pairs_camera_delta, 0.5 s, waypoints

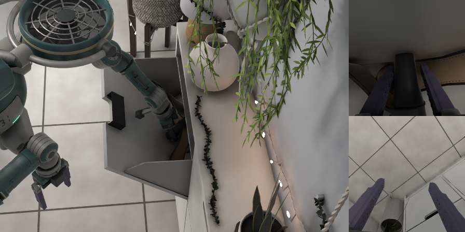R -327 213 1518, -4 60 80, 63 -61 49, 80. L 0 58 1965, 26 52 81, -14 -81 56, 48. Camera 2197, 4 -60 -80

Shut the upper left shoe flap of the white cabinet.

R: position x=+0 y=+0 z=+0 | L: position x=-89 y=-65 z=-158 rotation rx=+5.7 ry=-2.9 rz=+0.9
